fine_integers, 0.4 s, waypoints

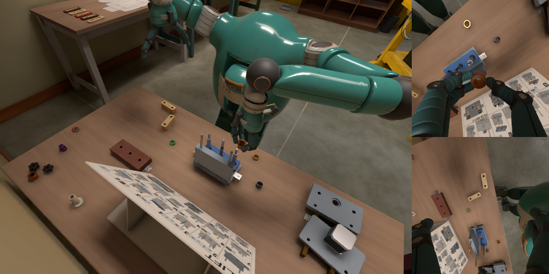R 314 -224 338, 1 0 -100, -98 22 -1, 126, tips 0 -90 136, 12 89 137, -12 89 137. L 424 163 212, 0 0 -100, 61 80 0, 19, tips 0 18 146, 12 -20 147, -12 -17 146. Base. Camera 821 271 682, -56 -34 -75, -57 82 6
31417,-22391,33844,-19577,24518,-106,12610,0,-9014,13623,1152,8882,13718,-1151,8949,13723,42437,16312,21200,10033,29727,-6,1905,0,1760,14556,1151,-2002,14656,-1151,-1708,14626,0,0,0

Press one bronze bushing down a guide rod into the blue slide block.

31402,-22460,33861,-19575,24516,-113,12610,0,-9054,13583,1151,8938,13649,-1151,8941,13732,39524,14548,18200,10723,29505,-85,461,0,1065,14266,1151,-1405,14463,-1152,-1235,14495,15,-14,-9
